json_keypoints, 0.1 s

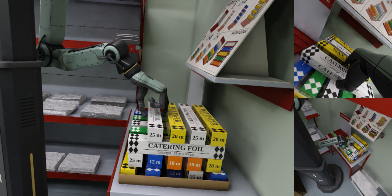R 225 -365 964, 6 -8 -99, 60 -79 10, 31, tips 20 23 149, 20 93 150, 8 52 90, -13 49 80. Base. Camera -382 -790 1210, 77 59 -25, 62 -78 7
{"arm": {"points": [218.1, -355.4, 1083.8, 209.9, -345.2, 961.8, 240.3, -385.3, 966.9], "thumb": [19.6, 23.0, 148.7], "index": [19.6, 93.0, 150.2], "middle": [7.9, 52.3, 89.6], "ring": [-13.3, 48.6, 79.8]}, "base": [0.0, 0.0, 0.000]}

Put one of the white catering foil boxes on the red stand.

{"arm": {"points": [219.2, -357.4, 1084.7, 212.0, -348.5, 962.9, 240.5, -386.0, 967.7], "thumb": [19.6, 27.0, 148.7], "index": [19.8, 92.8, 150.2], "middle": [7.9, 52.9, 89.1], "ring": [-13.3, 48.5, 79.1]}, "base": [0.1, 0.0, 0.000]}
